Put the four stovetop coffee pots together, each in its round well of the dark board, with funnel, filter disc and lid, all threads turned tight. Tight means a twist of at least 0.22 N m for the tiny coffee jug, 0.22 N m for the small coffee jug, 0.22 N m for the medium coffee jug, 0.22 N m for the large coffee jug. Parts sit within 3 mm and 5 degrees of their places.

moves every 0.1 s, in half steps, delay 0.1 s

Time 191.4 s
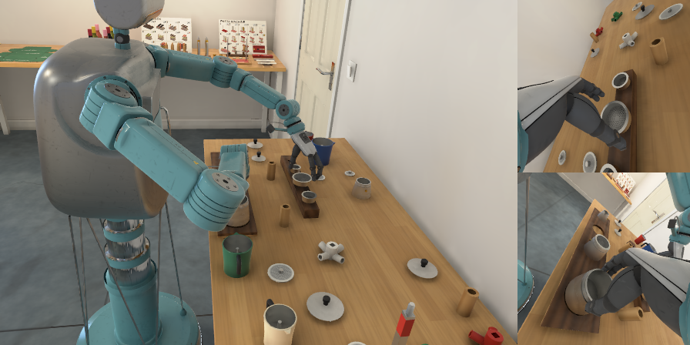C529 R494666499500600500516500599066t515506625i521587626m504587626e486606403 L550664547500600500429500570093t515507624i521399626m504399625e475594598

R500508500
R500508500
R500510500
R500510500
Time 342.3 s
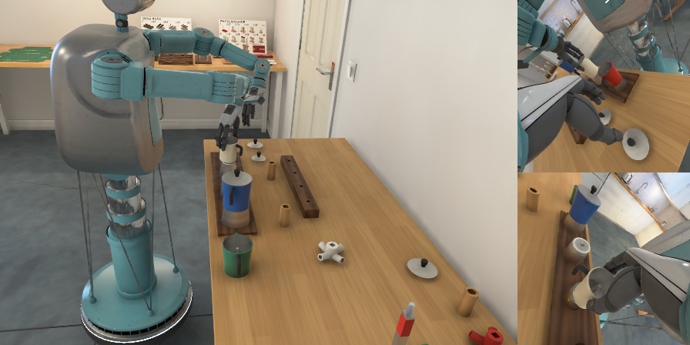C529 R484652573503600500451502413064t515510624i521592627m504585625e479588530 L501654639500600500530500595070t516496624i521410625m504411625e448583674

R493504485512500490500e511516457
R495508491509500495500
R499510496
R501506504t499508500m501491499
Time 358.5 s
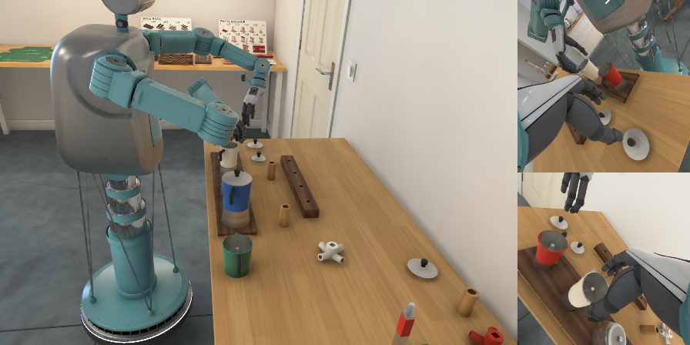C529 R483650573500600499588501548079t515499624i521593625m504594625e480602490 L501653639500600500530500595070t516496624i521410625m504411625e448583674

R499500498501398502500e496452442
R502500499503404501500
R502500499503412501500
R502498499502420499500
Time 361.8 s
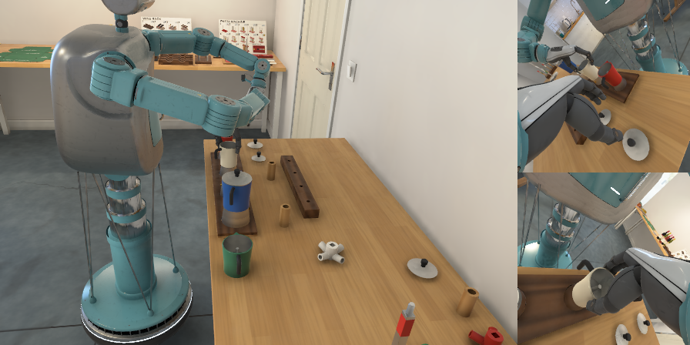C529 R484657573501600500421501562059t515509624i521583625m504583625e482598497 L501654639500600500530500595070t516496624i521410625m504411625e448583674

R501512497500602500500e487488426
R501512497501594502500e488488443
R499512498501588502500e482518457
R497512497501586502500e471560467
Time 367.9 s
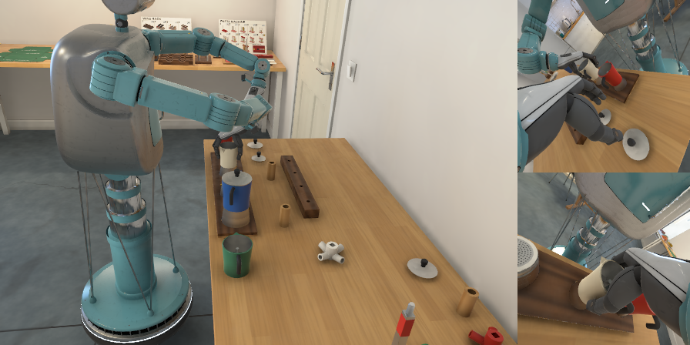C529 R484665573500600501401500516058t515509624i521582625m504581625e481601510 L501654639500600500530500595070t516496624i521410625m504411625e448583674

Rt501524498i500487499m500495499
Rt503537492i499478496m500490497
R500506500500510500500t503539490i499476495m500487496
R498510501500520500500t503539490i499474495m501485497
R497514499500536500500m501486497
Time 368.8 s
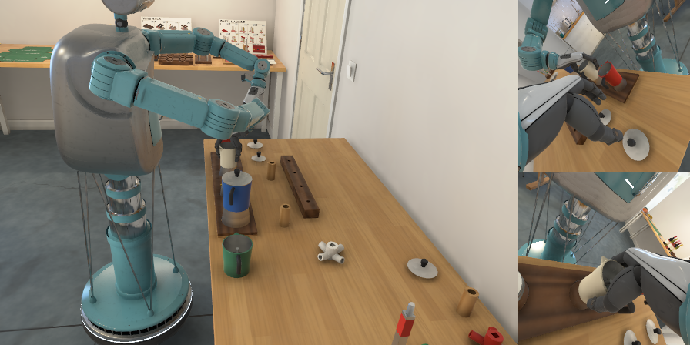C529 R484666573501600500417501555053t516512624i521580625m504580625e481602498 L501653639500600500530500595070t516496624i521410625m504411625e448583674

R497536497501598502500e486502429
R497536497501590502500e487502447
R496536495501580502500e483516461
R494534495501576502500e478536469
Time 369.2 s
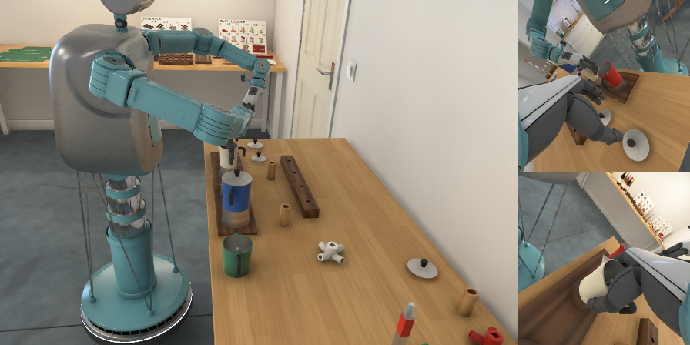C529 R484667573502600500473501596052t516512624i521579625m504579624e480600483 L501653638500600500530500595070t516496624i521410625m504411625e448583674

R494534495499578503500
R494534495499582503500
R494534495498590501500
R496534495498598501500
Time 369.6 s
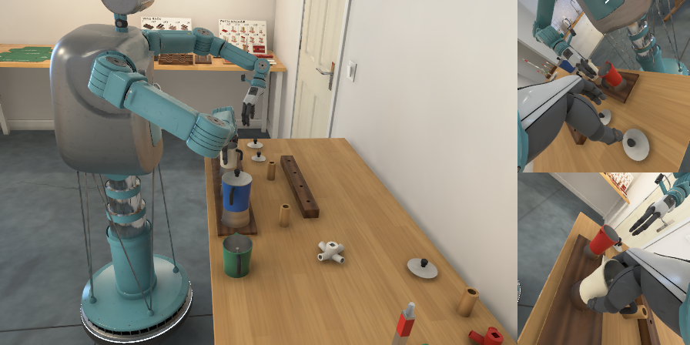C529 R483667573501600500538500592052t515512624i521578625m504579624e474611479 L501654639500600500530500595070t516496624i521410625m504411625e448583674

R496534495498604501500
R496532495498608501500e467578567
R496532495498610501500e468568584
R498532494496608501500e463562594
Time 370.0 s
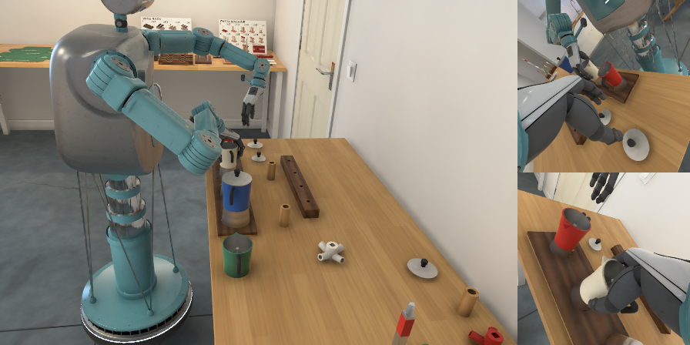C529 R483667573500600501587500550052t513512624i521578625m504579625e469623487 L501653639500600500530500595070t516496624i521410625m504411625e448583674

R496532495496584501500e466548578
R496532493496544501500
R496532493
R502502499500498500500
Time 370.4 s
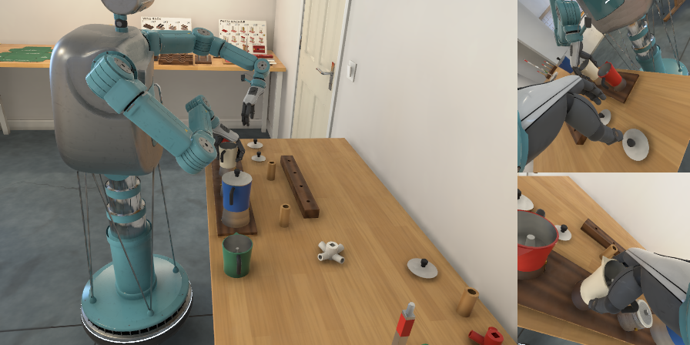C529 R483667574501600501600499495052t512512624i521578625m504580625e464631502 L501653639500600500530500595070t516496624i521410625m504411625e448583674

hold
hold
hold
R500504500500500500500 L500502500
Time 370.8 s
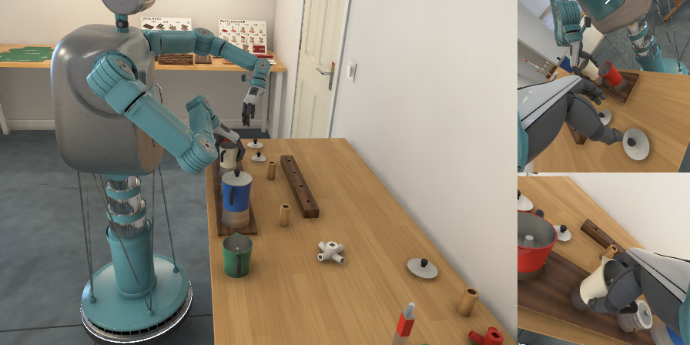C529 R484667573501600501600499496052t514512624i521578625m504579625e465631502 L501653639500600500530500595070t516496624i521410625m504411625e448583674

Rt502528495i499484497m500491498 L501504497500498500500t500495500i500504500m500503500
Rt500508500i500495500m500497500 L505510488500490500500t500490500i500510500m500509500
Rt500499500i500501500m500501500 L509518476500478500500t499487500i500513500m500512500
Rt500499500i500501500m500501500 L518532459500462500500t499494500i500507500m500508500
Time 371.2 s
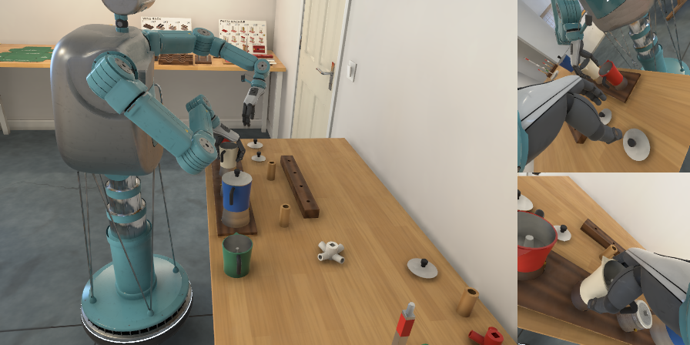C529 R484667573501600501600500497053t514511624i521579625m504580625e465631502 L502654638500600500527500596062t516492624i521415625m504414626e447583674

Rt500499500i500501500m500502500 L524542444500448500500t500496500m500501500
R500500500t501499500i500501500m500502500 L527546435500440500500t501500500i500502500m500503500e505510494
R500496500t501495500i500505500m500506500 L527548435500438500500t500497500i500504500m500504500e509504489
R500492500t501491500i500512500m500511500 L527548435499440498500t499500500i500501500m500501500e515502483
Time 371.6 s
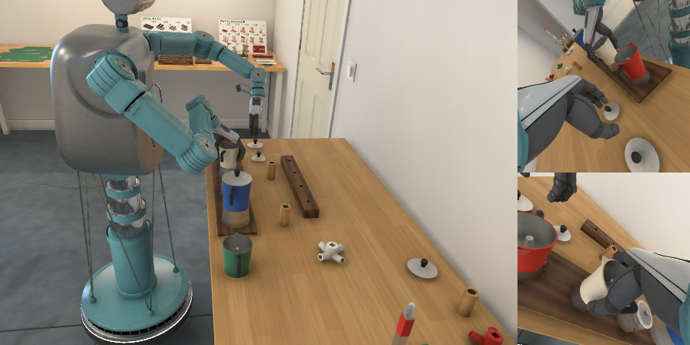C529 R484667573501600501600499497060t514508624i521582625m504582625e465631501 L506663627499600500492500600047t515484624i521422625m504422626e448586673

R500488500t501485500i500516500m500515500 L524544438499444498500t500495500i500503500m500501500e522498476
R500484500t501485499i500517499m500517500 L519532454499458498500t500498500i500501500m500501500e523490474
R500480500t501488499i500510500m501514500 L512520471497474499500t500498500i500502500
R500478500t500494499i500506499 L507510487499488498500t500494499i500504499m500504499
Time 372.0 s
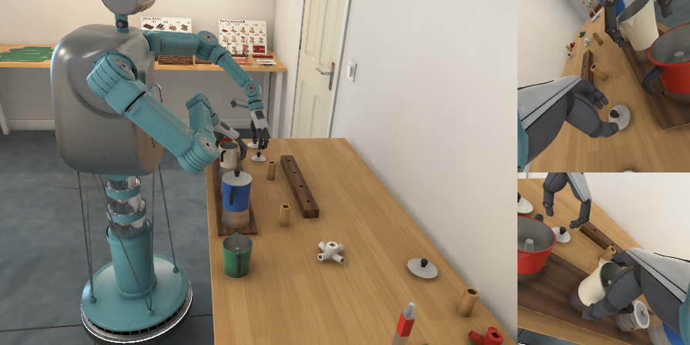C529 R484664573501600501600499497091t515493624i521600625m504598625e465630502 L512672614499600500454500589041t515481624i521426625m504425626e452585668

R500476500t500498500 L501504496500496500500t500499500i501500500m500501500
R500472500m500501500 L500500500t500501500i500499500
R500470500
R501464502e523472507 Lm500499500
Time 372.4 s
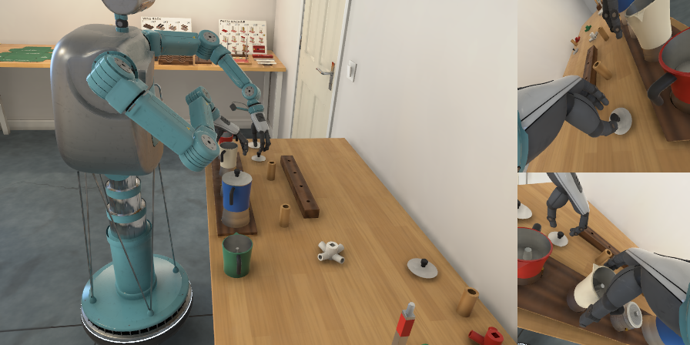C529 R484659573501600501600499496096t515487623i521605624m504606625e466628503 L513673612500600499449500586037t515479624i521427625m504427625e453585667

R501456497e544442501
R510442478498496501500e550426480
R519434454498490501500e543424451
R526444431500486500500e533420414
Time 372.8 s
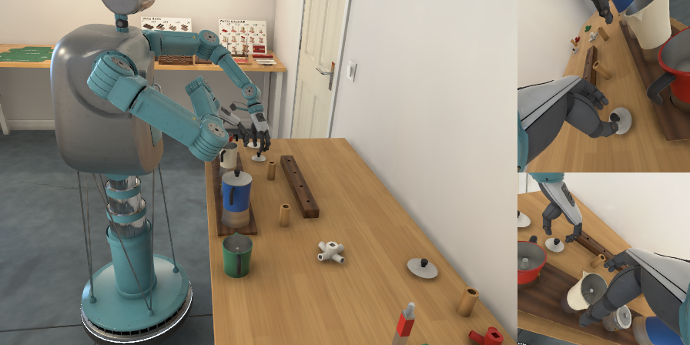C529 R485649572501600501600499498096t515487623i521605624m504607625e474618502 L513673613500600499449500586040t515481624i521426625m504426625e453585667

R532460414501484502500e519418387
R533472406501482502500e494434374
R530480404500482500500e471456375
R526484404498482501500
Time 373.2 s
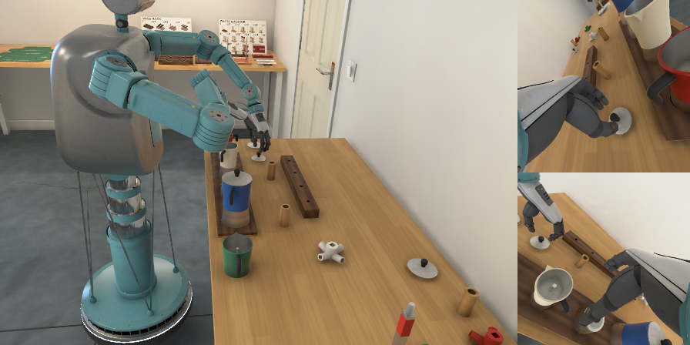C529 R491639554500600501600500510096t515487623i521605624m504607625e478602480 L513673612500600499449500586040t515481624i521426625m504426625e453585667

R526484404498482501500
R524486402500482500500
R521490401500482500500
R517492400500482500500
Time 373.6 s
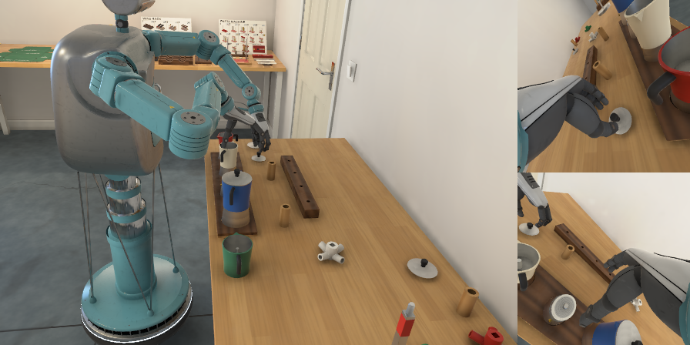C529 R497636533500600501597499523096t515487623i521605624m504607625e465595454 L513673612500600499449500586040t515481624i521426625m504426625e453585667

R515492401500482500500
R513492402498482501500
R510494400498480501500
R508498399500480500500
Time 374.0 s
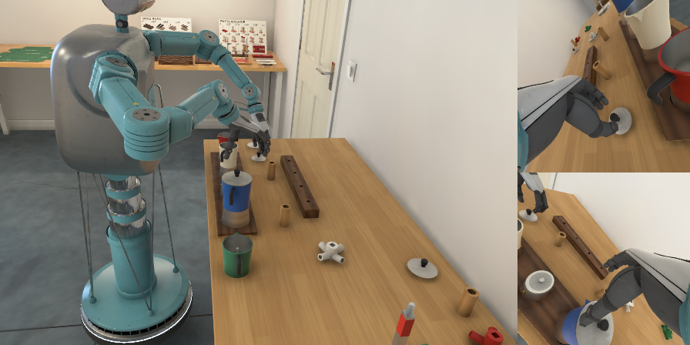C529 R500634512500600500593500537096t515487623i521605624m504607625e445587436 L512673612500600499449500586040t515481624i521426625m504426625e453585667

R506498400500482500500
R503500398500482500500
R500506399500482500500
R495512399498480501500
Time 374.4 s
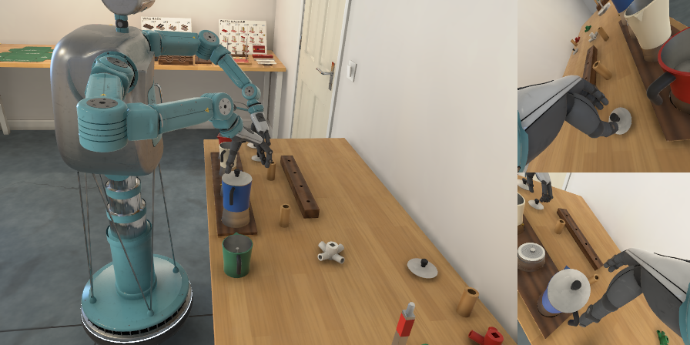C529 R501634490500600501587500550096t515487623i521605624m504607625e427579429 L512673612500600499449500586040t515481624i521426625m504426625e453585667

R493518399498480501500
R491524400500482500500
R488534403500482500500
R488548409498482501500
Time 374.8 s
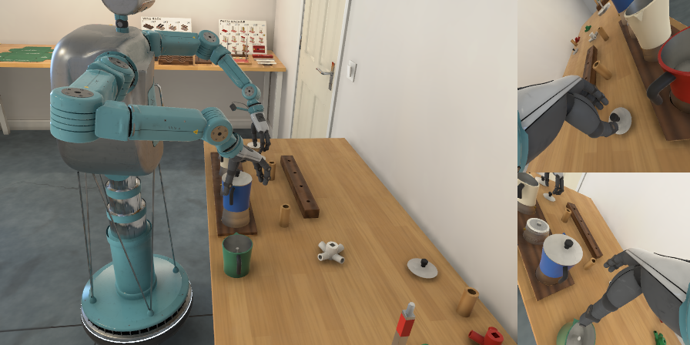C529 R500638465500600501578500562096t515487623i521605624m504607625e416574427 L512673612500600499449500586040t515481624i521426625m504426625e453585667

R487562420497484499500
R489576438497486499500
R492582454498490501500
R495570477
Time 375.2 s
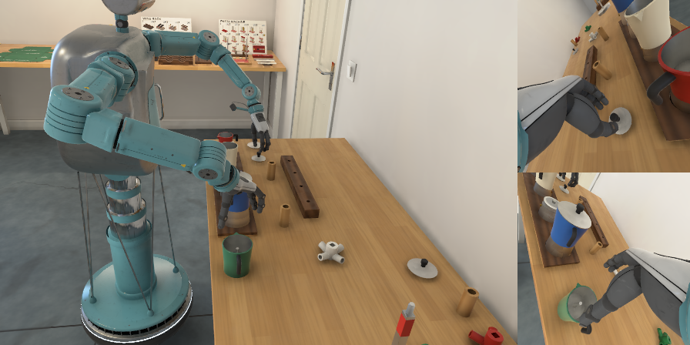C529 R498652449500600500571500570096t515487623i521605624m504607625e418577427 L512673612500600499449500586040t515481624i521426625m504426625e453585667

R497548490
R499522498
hold
hold
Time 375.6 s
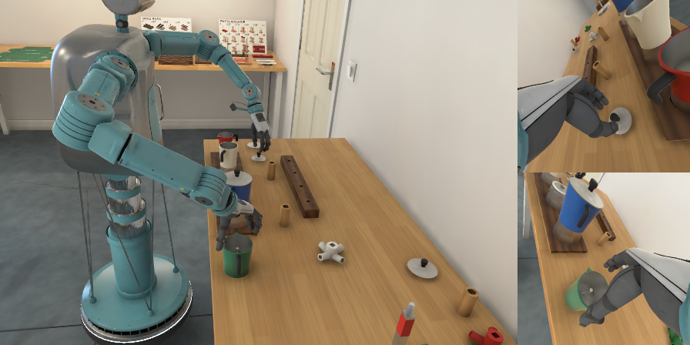C529 R497661447500600500570500571096t515487623i521605624m504607625e420579428 L512673612500600499449500586040t515481624i521426625m504426625e453585667

hold
R500500500
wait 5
L500516500t500495500i500504500m500505500
L500532500502500499500
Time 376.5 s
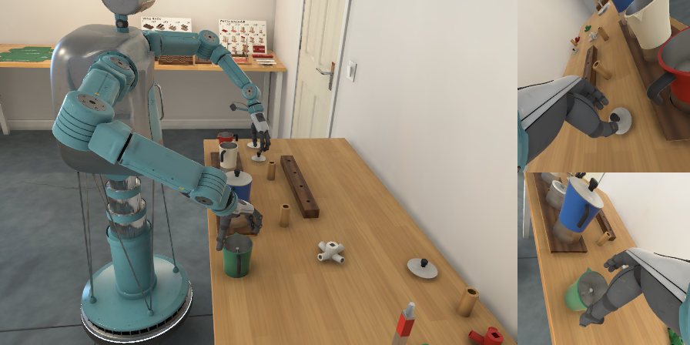C529 R497661447500600500570501571096t515487623i521605624m504607625e420579428 L512673612500600499449500586040t515481624i521426625m504426625e453585667

L501534502m500505500
L500524500t500496500i500504500m500505500
L500512500m500505500
Lt500496500i500504500m500505500
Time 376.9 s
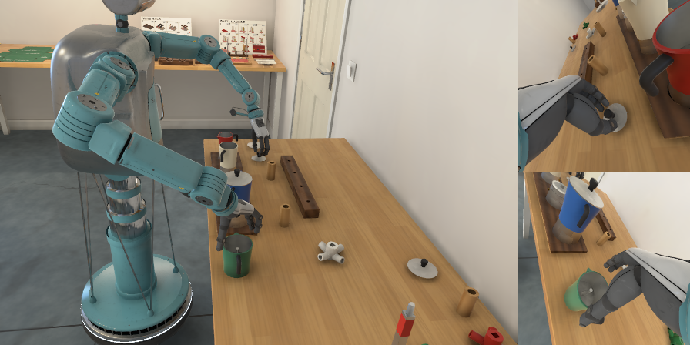C529 R497661447500600500570501571096t515487623i521605624m504607625e420579428 L513679613500600500449500586029t515476624i521431625m504432625e454589666

Lt500496500i500504500m500505500
Lt500496500m500505500
Lt500496500i500504500m500505500
Lt500496500i500504500m500505500
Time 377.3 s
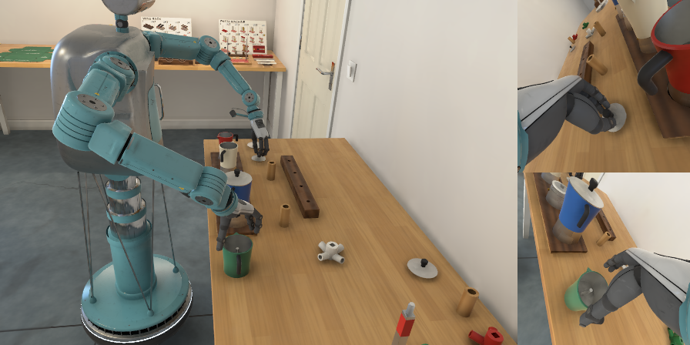C529 R497661447500600500570501571096t515487623i521605624m504607625e420579428 L513679613500600500449500586018t515470624i521436625m504439626e454590666

Lt500496500i500504500m500506500
Lt500501500i500504500m500501499
Li500504500m500500499
Lt500498499i501500500m500502499
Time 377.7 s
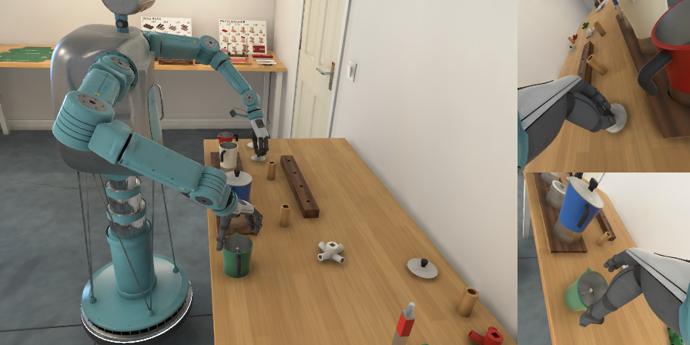C529 R497661447500600500570501571096t515487623i521605624m504607625e420579428 L513679613500600500449500586013t515469625i521440625m504442626e454590666

Lt500492498i500501499m500504499
Lt500490498i500502499
hold
Li500504499m501504499
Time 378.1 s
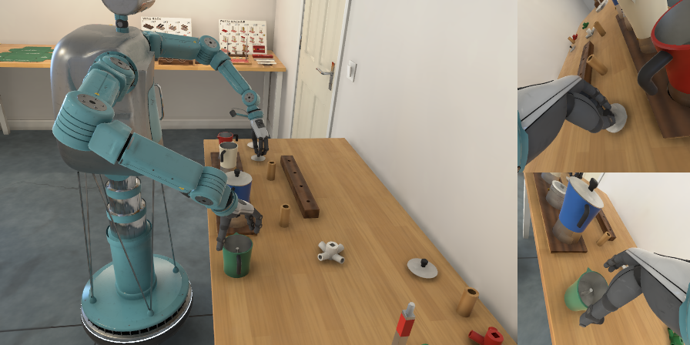C529 R497661447500600500570501571096t515487623i521605624m504607625e420579428 L513679613500600500449500586011t516467624i521440625m504443625e454590666

hold
hold
hold
Lt500492498
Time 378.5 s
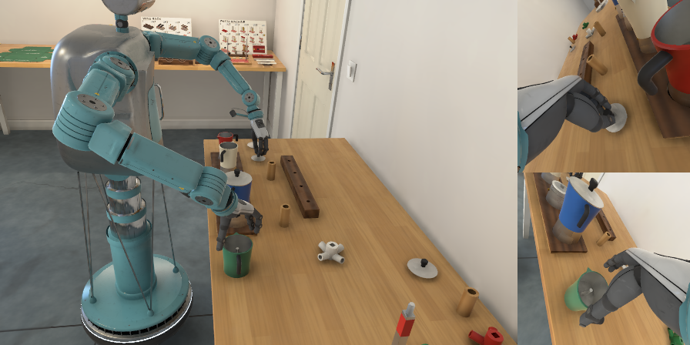C529 R497661447500600500570501571096t515487623i521605624m504607625e420579428 L513679613500600500449500586011t516467624i521440625m504443626e454590666

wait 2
Lm500505498
hold
Lt500491498i499505499
hold
Li499505498
hold
Lt501490497
hold
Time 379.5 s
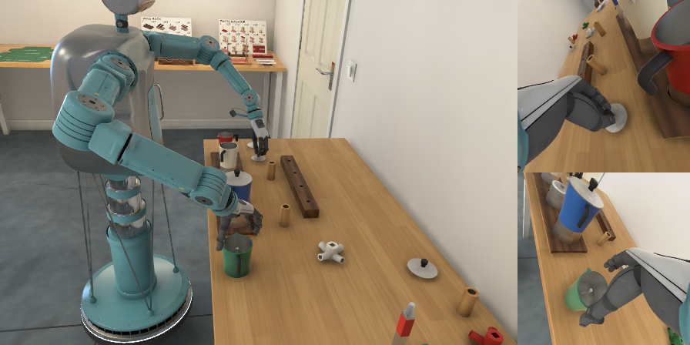C529 R497661447500600500570501571096t515487623i521605624m504607625e420579428 L512679613500600500449500586010t516467625i521441625m504444626e454590666

hold
Lt500490497m500505497
hold
hold
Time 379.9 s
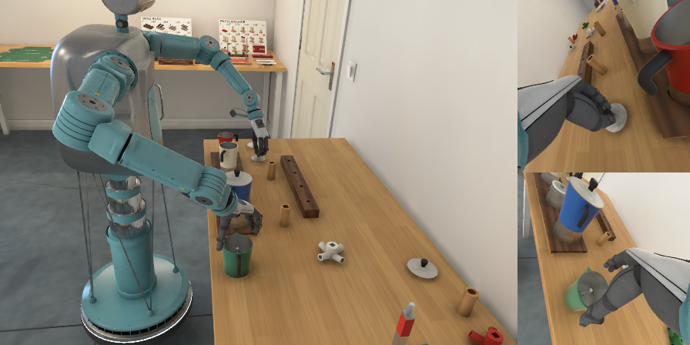C529 R497661447500600500570501571096t515487623i521605624m504607625e420579428 L513679613500600500449500586010t516467624i521440625m504444626e454590666

hold
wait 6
R500524500t500505501i500497501m500499500 L500486500
R500546500502500499500t500510502i500491502m500495500 L500468500t499492497
R500542500t500509501i500491501 L497440499
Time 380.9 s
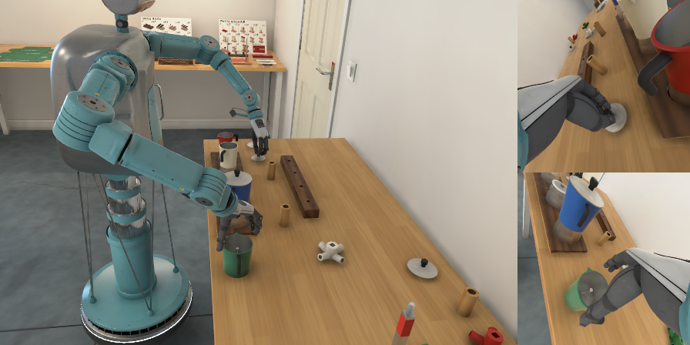C529 R497663447500600500570500571096t515489623i521605624m504606625e421579428 L512678613500600500449500586010t516467624i521440625m503444625e454589666

R499524498t500507500m500495500 L493418498500498500500e494430514
Rt500504500i500496500m500495500 L487406498500496500500e484428522
R498502501t500505500i500495500m500495500 L475406495500494500500e472436530
Rt500506500i500495500m500495500 L458416492500490500500t499490497m501505498e465446534
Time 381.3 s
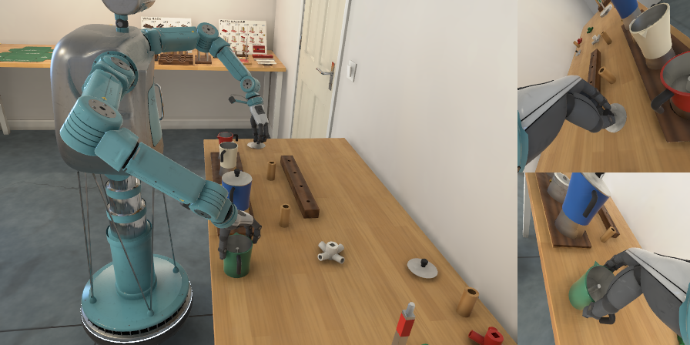C529 R497669447500600500570500571084t516499624i521595625m504600625e424581428 L511662612500600500448500585010t516467624i521441625m503444625e452576670

Rt500506500i500496500m500495500 L442430489501488502500e460448534
Rt500501500i500495500m500495500 L424458484501484502500e460462532
Ri499500500m500495500 L410482480499480503500e457498537
Rm500495500 L405498480499478503500e455536544
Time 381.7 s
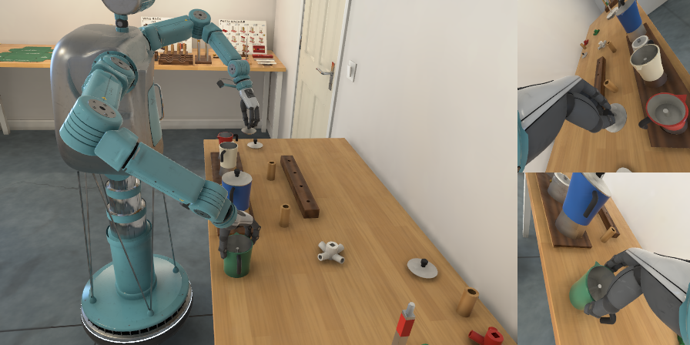C529 R497669447500600501570500571075t516502624i521591625m504593625e424581428 L496647609500600501439499579010t515467624i521441625m504444625e441566679

Ri500501500m500495500 L412504482500480500500e462544537
Rt500502500i500499500m499500500 L437504486499484498500
Rt500506500i500496500m500499500 L462506491498490501500
Rt500511501i500494501m500498500 L484504495
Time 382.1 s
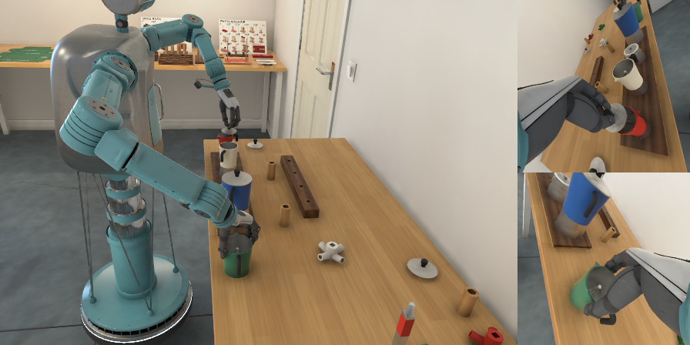C529 R497669447500600500570500571074t516502624i521591625m504590625e424581428 L481648606501600501430500571010t515467624i521441625m504444625e435572684

Rt500512501i500493501m500496500
hold
Rt500511500i500492500m500495500
hold
L501504502
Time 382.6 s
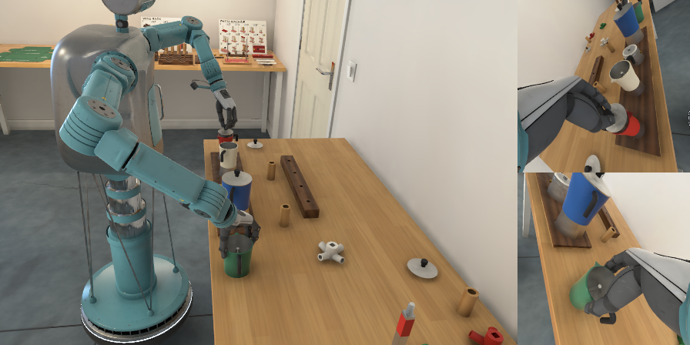C529 R497669447500600500570500571071t515504625i521590626m504591625e423581428 L479648605500600500428500570010t515467624i521441625m504444625e434574685

L501508504
L501510504
L501512502
L501512502
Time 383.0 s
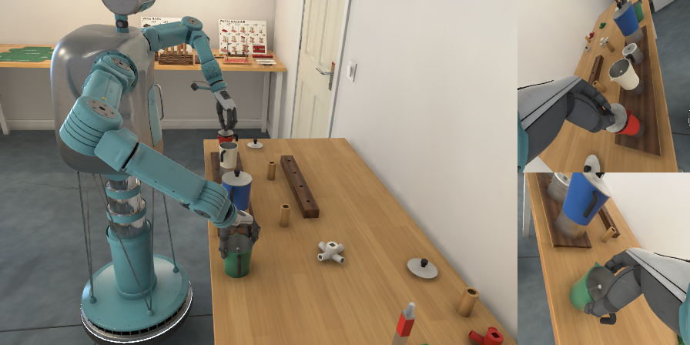C529 R497669447500600500570500571071t515504625i521590626m504590626e423581428 L479650606500600500429500570010t515467624i521441625m504444625e434574685

L500510500
L500506500
hold
hold
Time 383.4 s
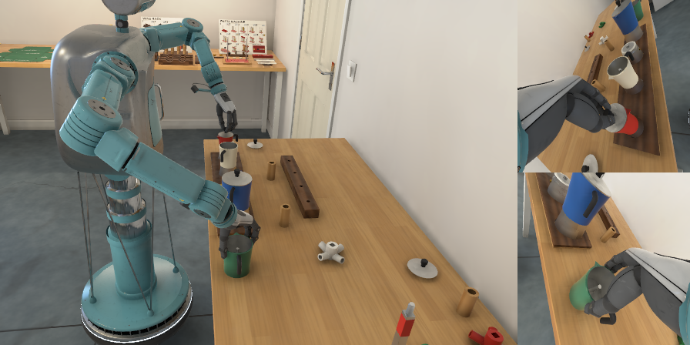C529 R497669447500600500570500571071t515504625i521590626m504590626e423581428 L479652606500600500429500570010t515467624i521441625m504444625e435576685

R500482500 L500502500t500495499i500503499m500503499
R500458500500498500500 Lt500499500i500501500m500501500
R501426504499496498500 L500502500t500501500i500499500m500499500
R501402508500492500500 Lt500501500i500498500m500498500
